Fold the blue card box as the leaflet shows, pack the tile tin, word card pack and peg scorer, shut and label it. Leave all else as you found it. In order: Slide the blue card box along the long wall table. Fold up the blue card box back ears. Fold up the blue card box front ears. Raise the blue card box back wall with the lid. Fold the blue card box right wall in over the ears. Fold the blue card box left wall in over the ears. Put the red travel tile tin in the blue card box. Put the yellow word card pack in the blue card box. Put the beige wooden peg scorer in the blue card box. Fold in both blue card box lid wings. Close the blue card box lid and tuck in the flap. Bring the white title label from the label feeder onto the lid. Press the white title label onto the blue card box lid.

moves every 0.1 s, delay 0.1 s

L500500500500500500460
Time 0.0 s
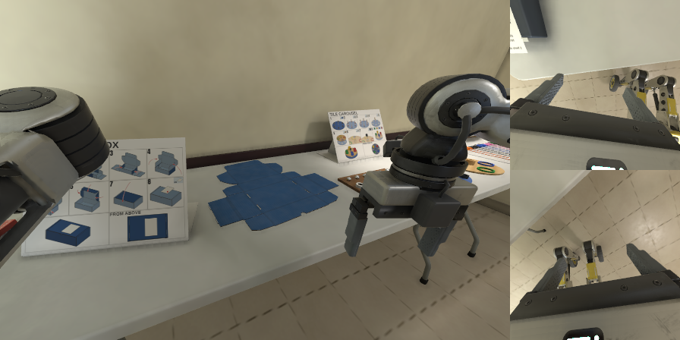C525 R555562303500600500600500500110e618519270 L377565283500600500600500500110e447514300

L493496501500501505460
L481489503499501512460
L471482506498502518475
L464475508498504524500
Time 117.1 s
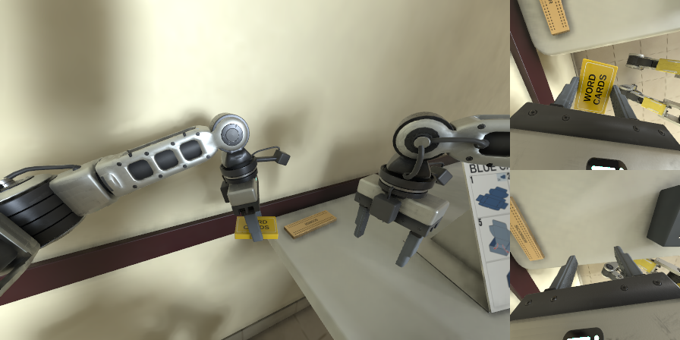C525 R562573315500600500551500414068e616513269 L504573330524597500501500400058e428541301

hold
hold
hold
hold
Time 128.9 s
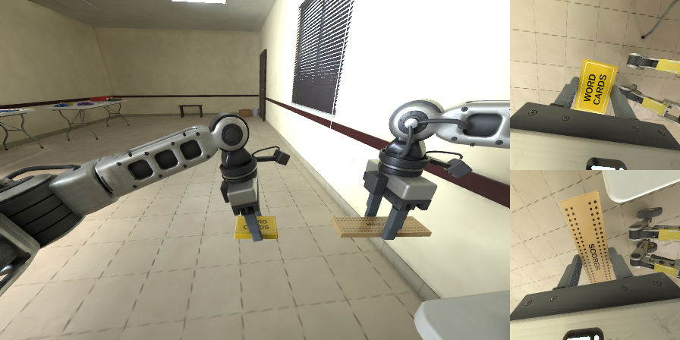C525 R567569325500600500501500400050e614511273 L504573330524597500501500400058e429541307

B430498536
B432498536
B435498535
B437498533
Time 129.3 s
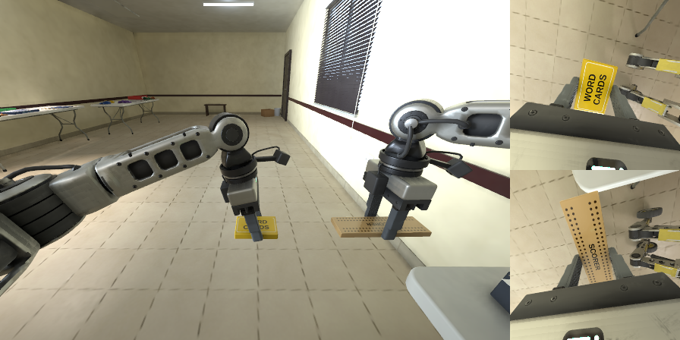C525 R567569325500600500501500400050e614511273 L504573330524597500501500400058e429541307

B440498532
B443498530
B446499528
B450499526
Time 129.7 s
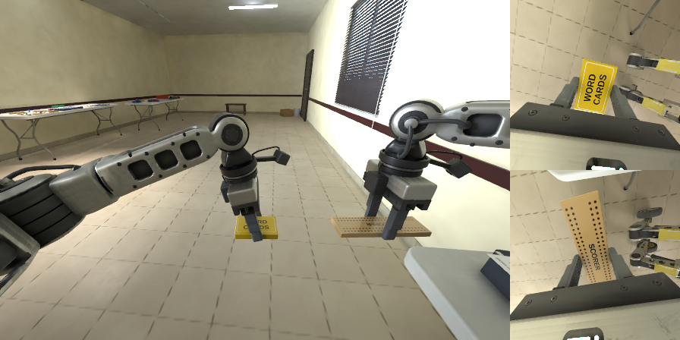C525 R567569325500600500501500400050e614511271 L504573330524597500501500400058e428541302

B454499525
B458499522
B462499520
L501500500 B467500517
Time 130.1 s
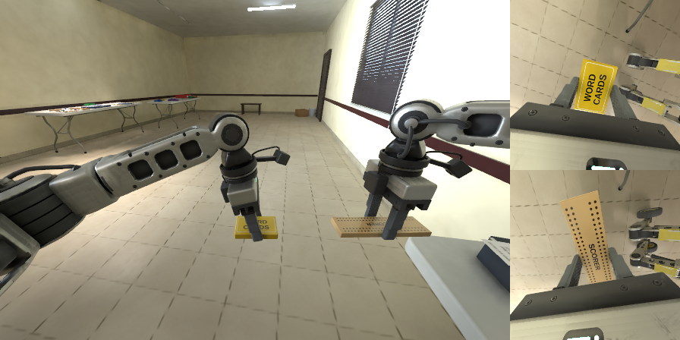C525 R567569325500600500501500400050e614511272 L504573330524597500501500400058e429541305

R501500500 B471500515
B476500513
B481499510
B486500507
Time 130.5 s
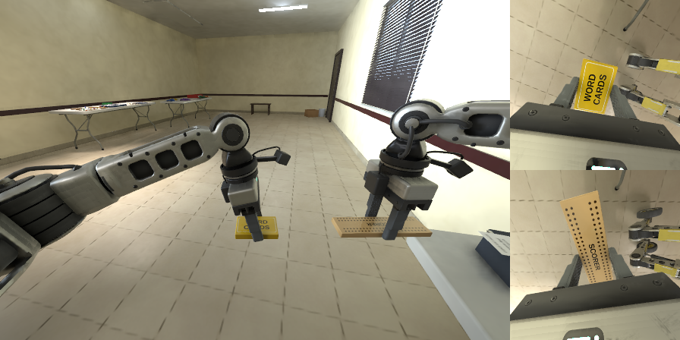C525 R567569325500600500501500400050e614511271 L504573330524597500501500400058e428541303

B492500504
B496500502
B496500498
B490500493
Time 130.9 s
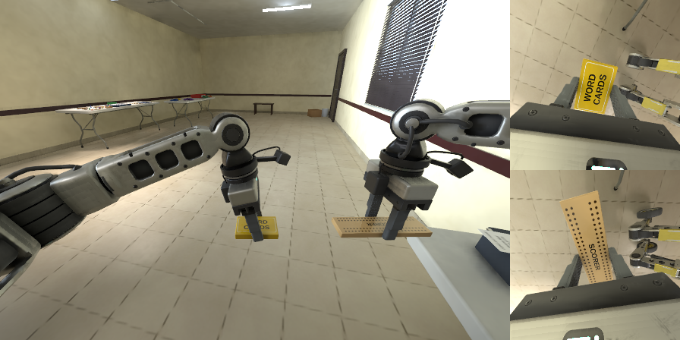C525 R567569325500600500501500400050e614511270 L504573330524597500501500400058e428540302

B482500487
B474500482
B466501477
B459501472
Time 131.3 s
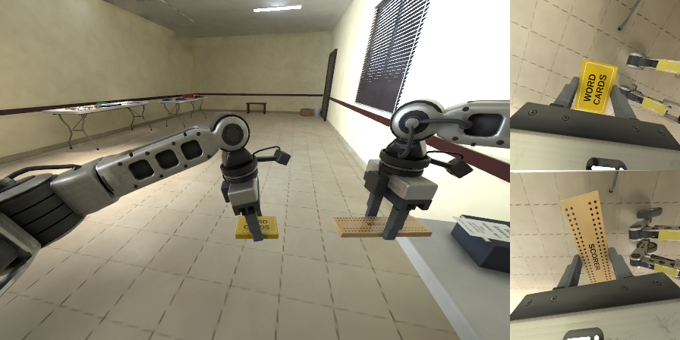C525 R567569325500600500501500400050e613511273 L504573330524597500501500400058e427540303

R501499499 L501499499 B453502468
B448502464
B443502460
B439502457
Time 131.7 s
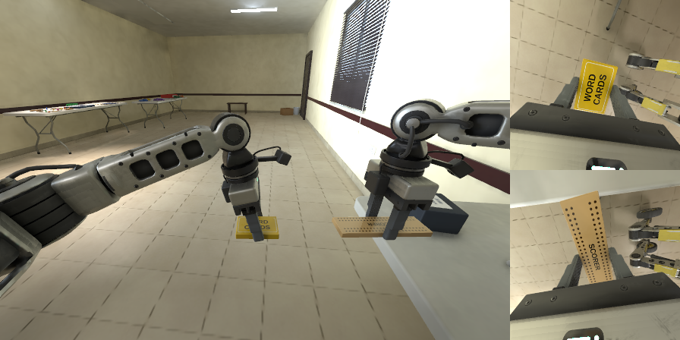C525 R567569325500600500501500400050e613511275 L505573330524597500501500400058e427540304

B436503455
B433503453
B431503452
R500500499500501500500 B430503451
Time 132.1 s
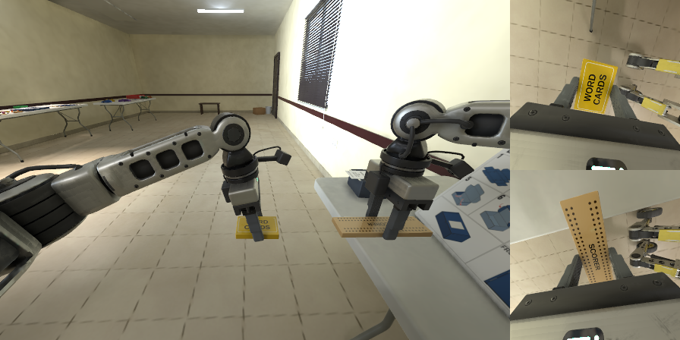C525 R567569325500600500501500400050e613511276 L505573330524597500501500400058e427540304

B430503451
B431503452
B433503453
B435503455
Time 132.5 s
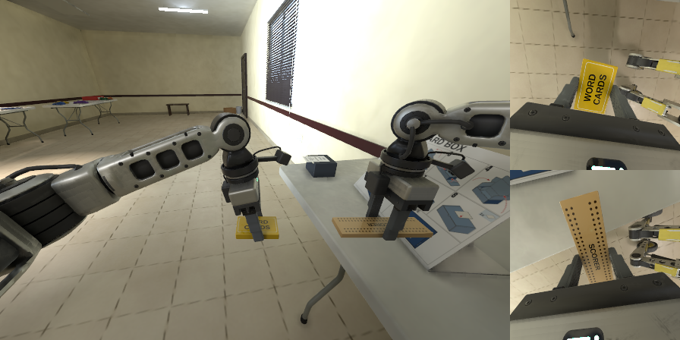C525 R567569325500600500500500400050e613511276 L505573330524597500501500400058e427540304

B439503457
B443502460
B448502464
B454501468
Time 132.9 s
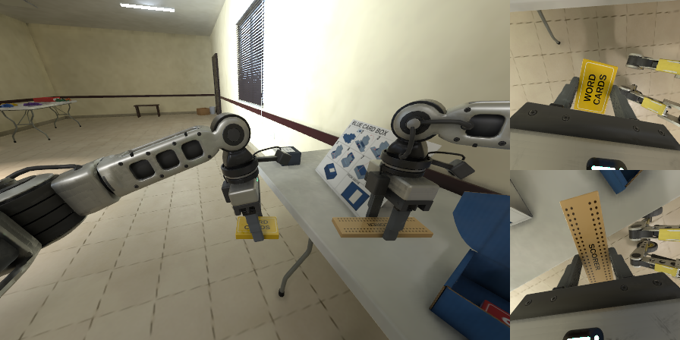C525 R567569325500600500500500400050e613511275 L505573330524597500501500400058e427540304

B460501472
B467501476
R499500501 B474501481
L499501500 B481500487
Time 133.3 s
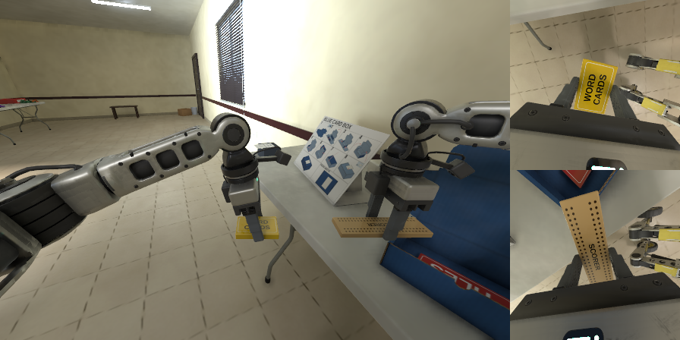C525 R567569325500600500500500400050e614511271 L505573330524597500501500400058e428541302

B489500493
L499500501
hold
hold
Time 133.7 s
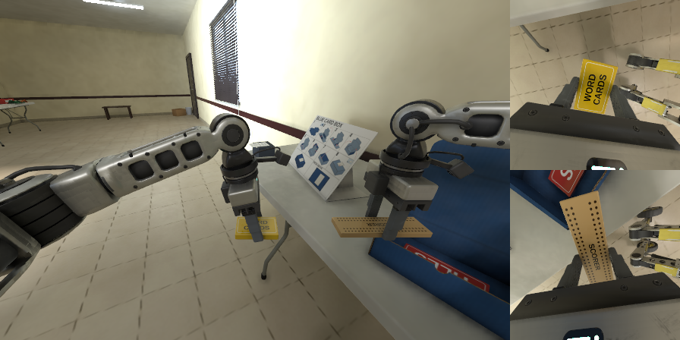C525 R567569325500600500500500400050e614511270 L504573330524597500501500400058e428541302

hold
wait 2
B501500497
B503500488
B506500477
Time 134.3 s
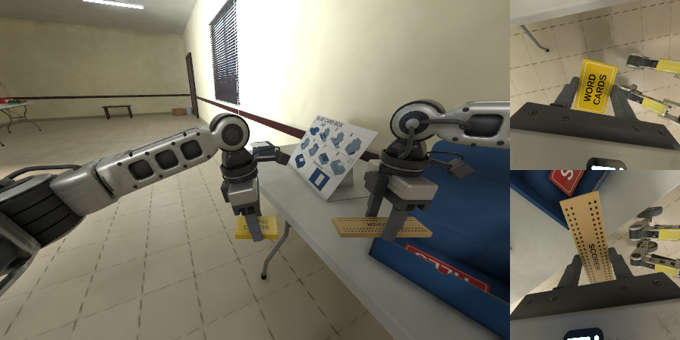C525 R567569325500600500500500400050e614511271 L504573330524597500501500400058e428541302

R501500500 B508500467
L501500500 B511500457
B513499448
R501500500 B515499441
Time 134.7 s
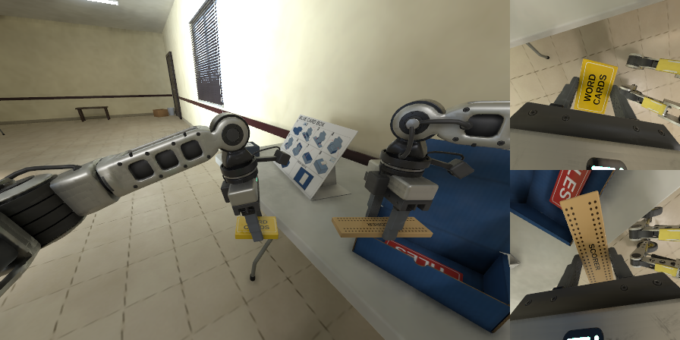C525 R567569325500600500500500400050e615511269 L505573330524597500501500400058e430541304

B516499434
B518499429
L501500500 B519499425
B519499423
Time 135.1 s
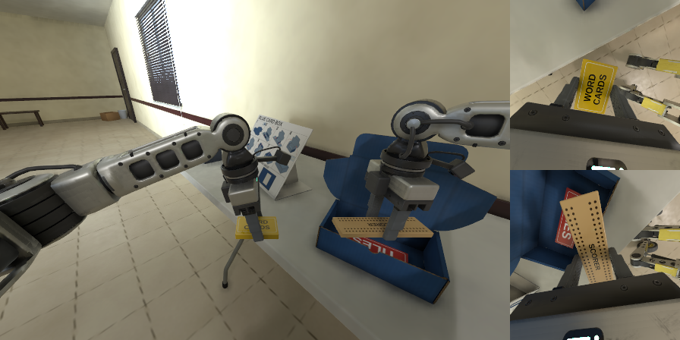C525 R568569325500600500500500400050e614511270 L505573330524597500501500400058e428541302

R500500499 B519498422
B519498423
B519499425
R500499500 B518499429
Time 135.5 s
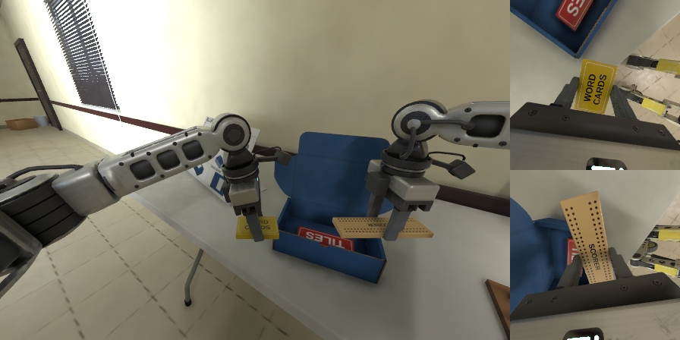C525 R567570325500600500500500400050e616511268 L505573330524597500501500400058e431541305

B517499434
B515499441
B513499448
L499499500 B511500457
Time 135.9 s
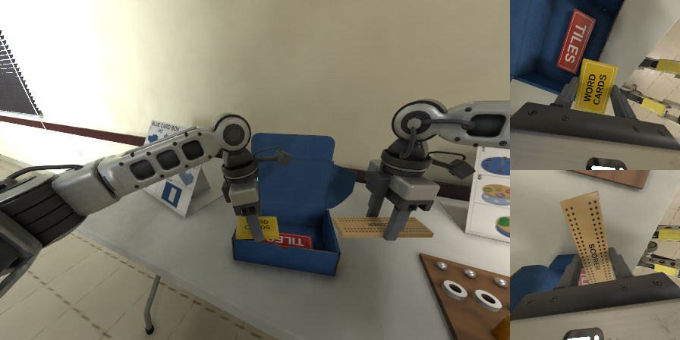C525 R568569325500600500500500400050e614511270 L505573330524597500501500400058e428541302

R499500500 B508500466
B506500477
B503500487
R499500501 L499500500
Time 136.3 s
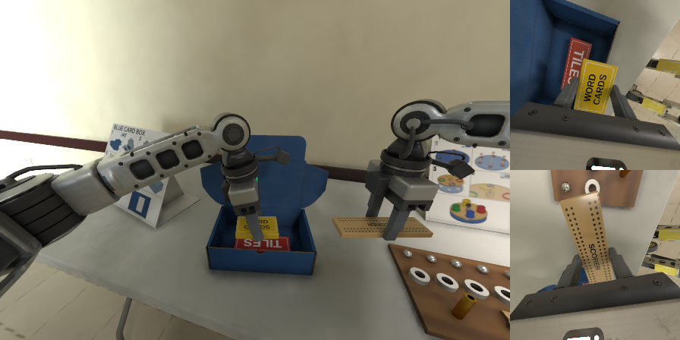C525 R567569325500600500500500400050e614511270 L505573330524597500501500400058e429540302

hold
hold
L500500500
hold
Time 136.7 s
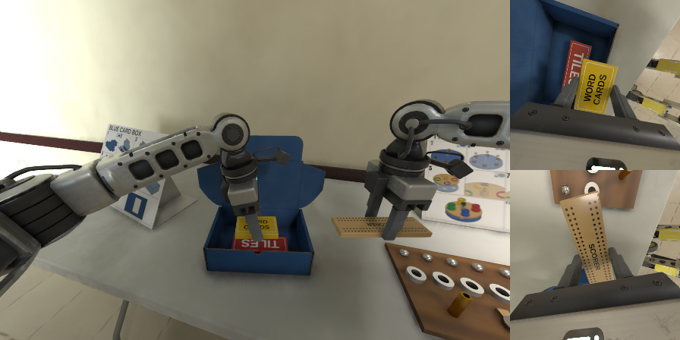C525 R567569325500600500500500400050e614511271 L504573330524597500501500400058e428541302

hold
L501504513500501500500
L503509527500503500500
L504518532500504500500
L503526529500504500500
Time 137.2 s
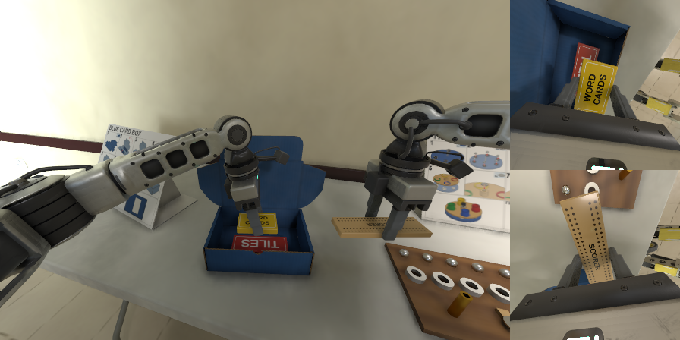C525 R567569325500600500500500400050e614511270 L505576338524597499498500400058e431541303

L501534518
L501538506
L500535500
L500528500
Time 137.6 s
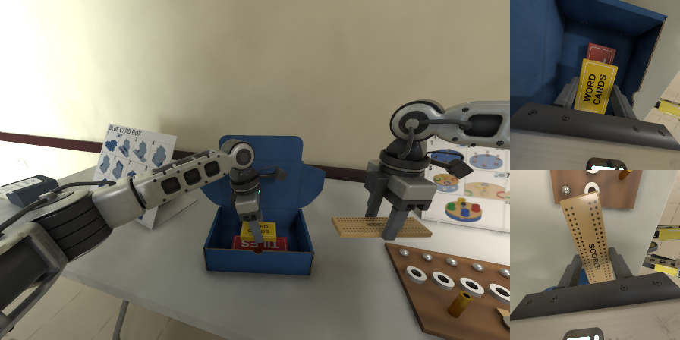C525 R567569325500600500500500400050e614511271 L506591344524597498495499400058e435548303

L500517500
L500508500500500500513
hold
L500501500
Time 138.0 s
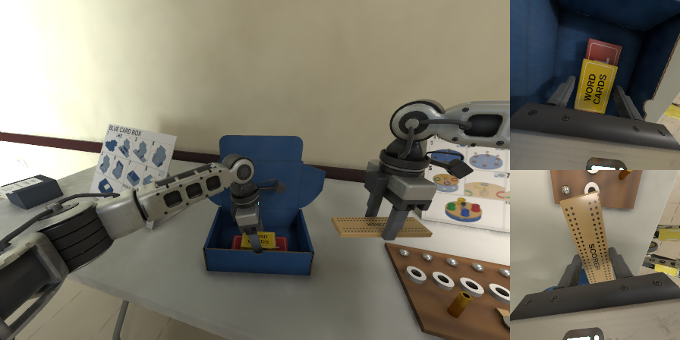C525 R567569325500600500500500400050e614511271 L506598344524597498495500400071e435552302

hold
R498501501 L500497500
R488507504 L500483500e500488502
R476513507 L500466500
R465514510500501500500 L498455500
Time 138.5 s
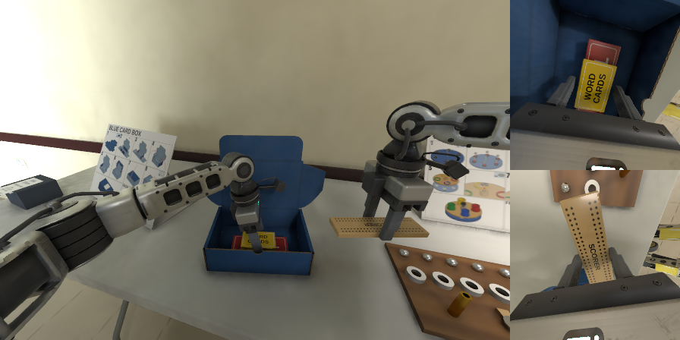C525 R565571326500600500500500400050e613511272 L506595344524597498495500400071e435550303

R459512512 L494450500500500499463
R456509513500501500500 L482454501500500498500
R455506514e464495525 L469462502500500496500
R454503514501501500500 L458475503499500495500
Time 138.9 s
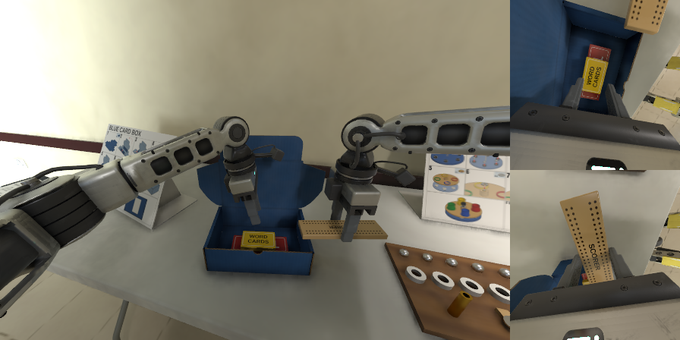C525 R548576331500600499499499400050e601510284 L502574344525597499495500400033e433541303

R454502514501502500500 L451486503499500495500e462499489
R454502513 L448493503499500496500e461501486
R455501513500501501500 L448496503499500496500e464502484
R456501514 L448496504499500495500
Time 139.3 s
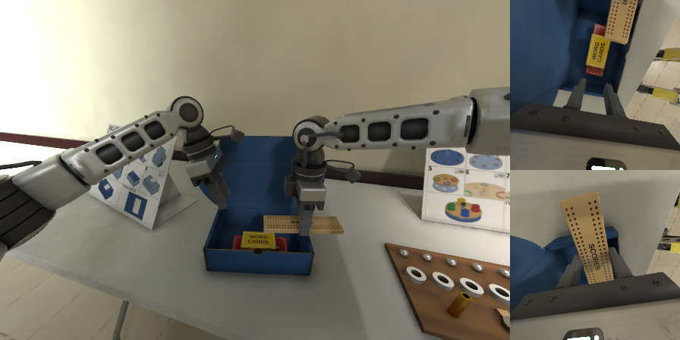C525 R528578337500600500497500400050e583509294 L482567345532595498495500400034e417540298

R458501513500501500500 L449494506499500495500
R463501511 L452491514499500495500
R470501509 L458488523500500496500
R483501505 L473487530500500496500
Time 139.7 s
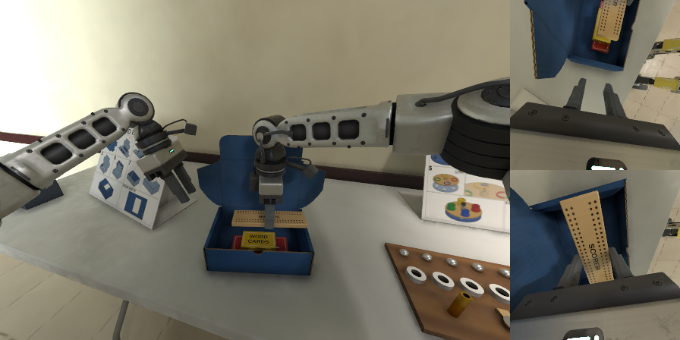C525 R509578343500600499495499400050e566512299 L459564349540592497495499400034e406540292

L487486535499500497500
L501488534500500497500
L514493529500500497500
L516497520
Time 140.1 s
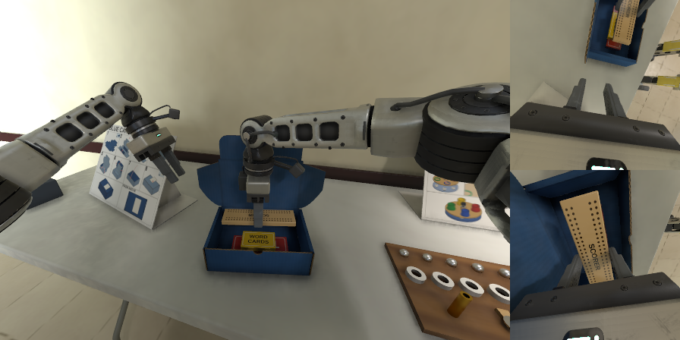C525 R505578344500600499495499400050e561514300 L452558363546589496495498400034e417533298

L511499509
hold
L500500501
hold
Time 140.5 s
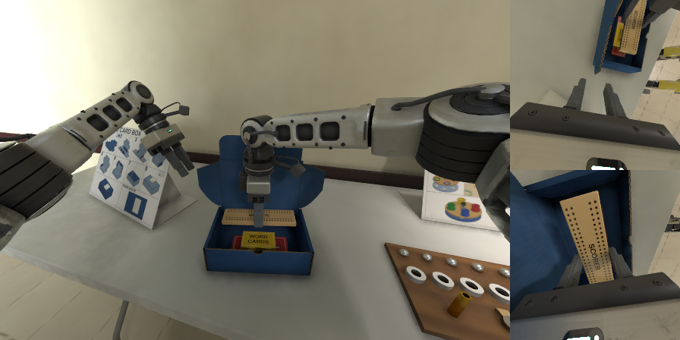C525 R505578344500600500495500400050e561513300 L456557368547588496495498400034e428529301

hold
R500516501
R500532501
R500537500
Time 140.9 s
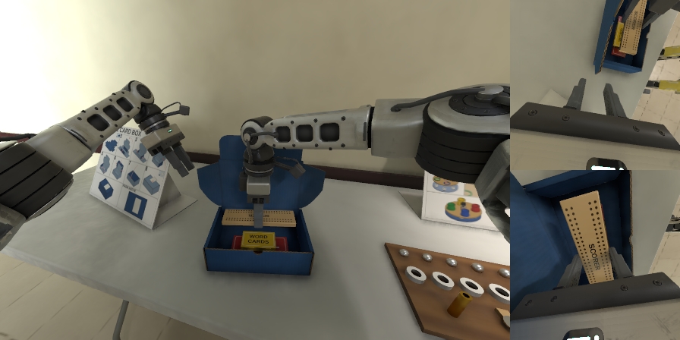C525 R505583344500600499495499400050e561517301 L456557368547588496495498400034e428529301

R500531500
R500520500
R500509500500500500513
R500502500
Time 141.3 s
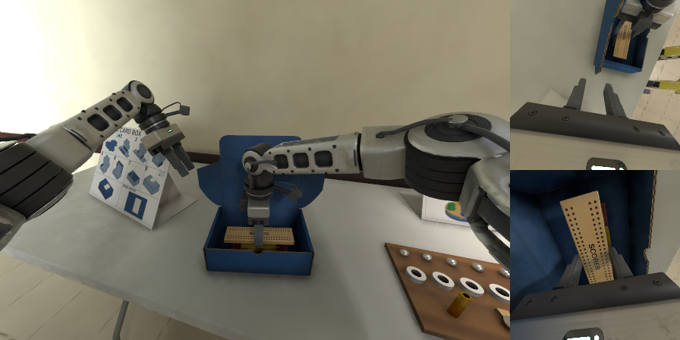C525 R505595344500600499495499400050e561521302 L456557368547588496495498400034e428529301

hold
hold
R500497500
R500484500
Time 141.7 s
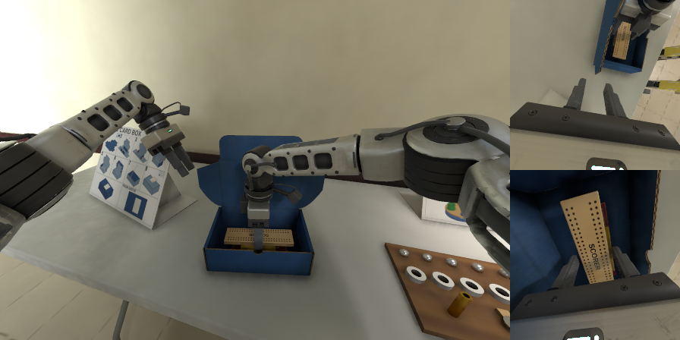C525 R505595344500600499495499400063e561522303 L456557368547588496495498400034e428529301

R501468500e501481494
R504457500
R508453500500501501471
R521458499500500502500
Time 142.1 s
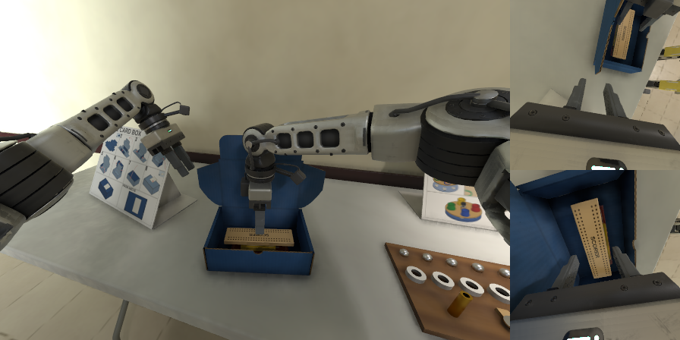C525 R507577344500600500495500400055e563512299 L456557368547588496495498400034e428529301

R534467498500500503500
R544479498500500504500
R548489498500500504500
R550495498499500504500
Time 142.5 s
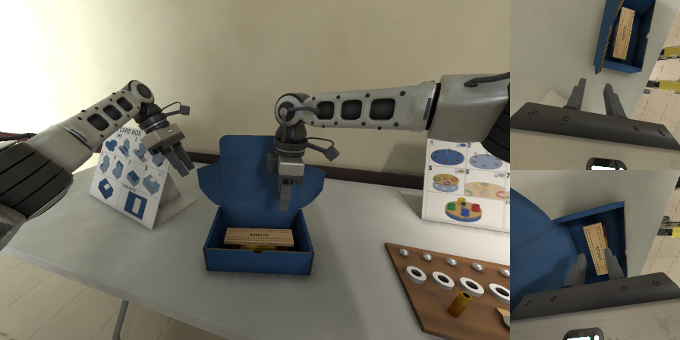C525 R525567343494600500495500400034e581508294 L456557368547588496495498400034e428529301

R551496498499500504500e542502482
R551495499500500504500e538502481
R549493502500500504500e532505483
R547491511499500503500e521507489
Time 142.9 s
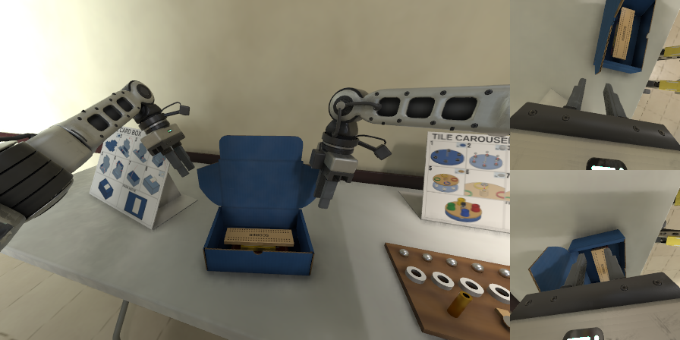C525 R547565343487599500495499400034e598510286 L456557368547588496495498400034e428529301

R541487521499500503500e507505497
R527484531500500504500 L500500500
R512484538500500504500
R495489535500500503500
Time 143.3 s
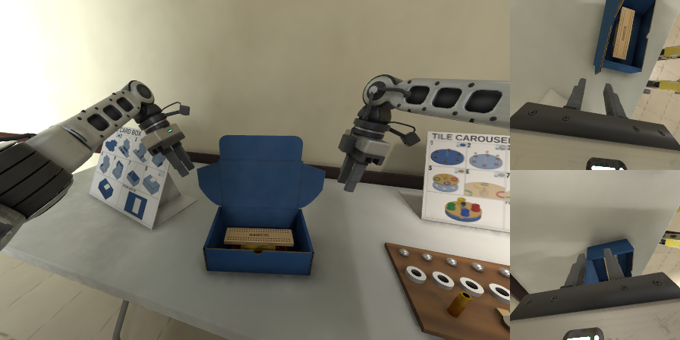C525 R560558356481598499495498400034e595512289 L456557368547588496495498400034e428529301

R484495527500500502500
R487498515
hold
hold
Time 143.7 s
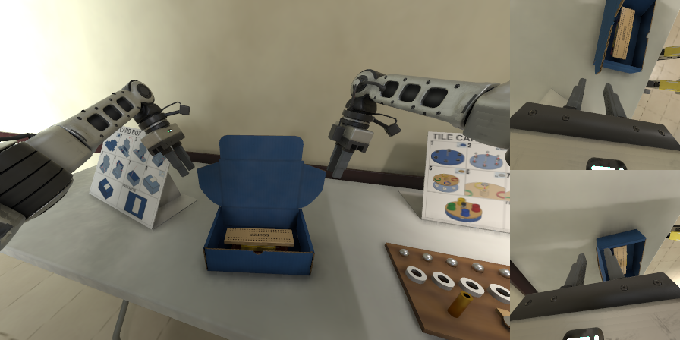C525 R556556363479598499495498400034e586514295 L456557368547588496495498400034e428529301

hold
R487501501 L513502499
R476503501 L525503498
R475504500 L525504498
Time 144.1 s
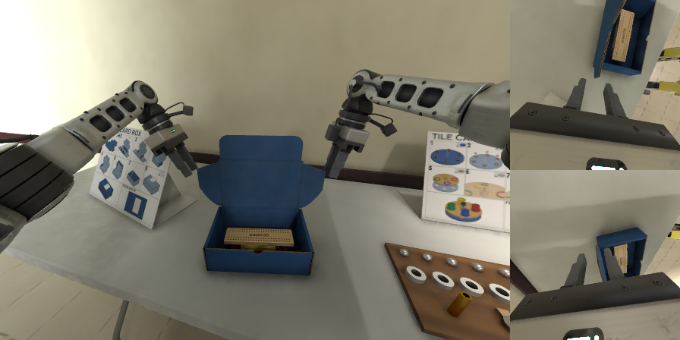C525 R550557363479598499495498400034e583514296 L461558367547588496495498400034e428531301

R483503500500500500466 L518503499500499500466
R491502501 L509502499
R497501501
R499500500 L500500500
